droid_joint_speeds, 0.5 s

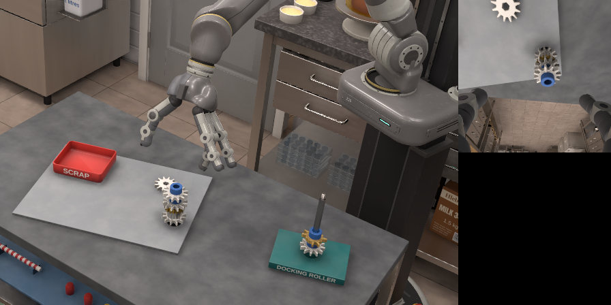R joints 18 26 5 104 15 36 -154, 688 -75 186, 40 17 -90, -38 92 0, 128, tips 0 -78 176, 30 124 157, 0 73 178, -30 121 160. Torso joints 840. Camera 1533 1015 1154, -56 -60 -57, -78 62 10

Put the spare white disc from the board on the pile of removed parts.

[-0.19, 0.33, -0.30, -0.30, -0.57, 0.46, 0.18, 0.39, 0.000, 0.022, 0.002, 0.000, 0.000, 0.000, 0.000, -0.038, 0.001, 0.000, 0.000, 0.000, 0.000]
